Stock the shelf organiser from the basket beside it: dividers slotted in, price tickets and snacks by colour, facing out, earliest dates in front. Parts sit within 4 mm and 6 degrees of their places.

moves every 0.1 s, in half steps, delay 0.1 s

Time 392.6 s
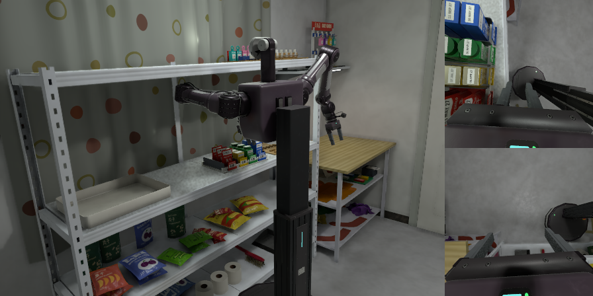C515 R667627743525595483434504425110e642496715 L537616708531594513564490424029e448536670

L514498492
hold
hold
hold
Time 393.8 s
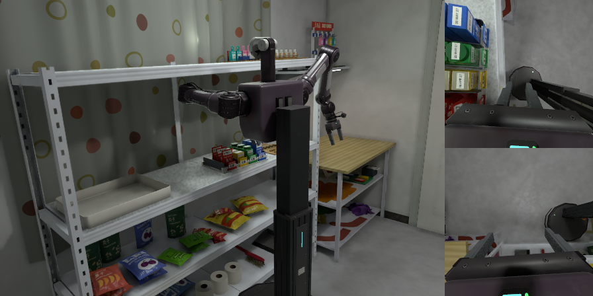C515 R667627743525595483434504425110e642496715 L541616707532594512563488423029e451537673

hold
hold
hold
hold
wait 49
done
